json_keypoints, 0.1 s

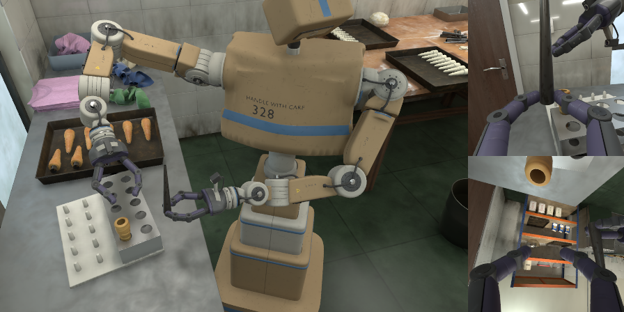R 498 -339 241, 62 58 -53, -71 70 -6, 38, tips 0 -28 146, 0 27 146. L 464 -239 179, 55 -83 8, -83 -56 -7, 14, tips 0 17 146, 0 -14 146. Base. Camera 1025 70 863, -75 -19 -63, -24 97 0
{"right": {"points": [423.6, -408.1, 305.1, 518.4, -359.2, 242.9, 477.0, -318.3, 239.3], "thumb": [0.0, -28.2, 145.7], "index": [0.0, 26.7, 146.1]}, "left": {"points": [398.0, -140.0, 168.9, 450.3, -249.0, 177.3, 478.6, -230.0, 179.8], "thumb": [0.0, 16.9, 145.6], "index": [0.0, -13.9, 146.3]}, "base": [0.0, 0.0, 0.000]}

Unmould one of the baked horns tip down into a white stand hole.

{"right": {"points": [411.1, -378.2, 353.6, 497.6, -326.2, 284.0, 460.1, -291.9, 281.5], "thumb": [0.0, -24.7, 145.7], "index": [0.0, 22.9, 146.4]}, "left": {"points": [395.8, -139.9, 161.9, 456.5, -243.3, 173.2, 472.9, -231.8, 172.7], "thumb": [0.0, 1.3, 138.9], "index": [0.0, 7.2, 136.0]}, "base": [0.1, 0.0, 0.000]}
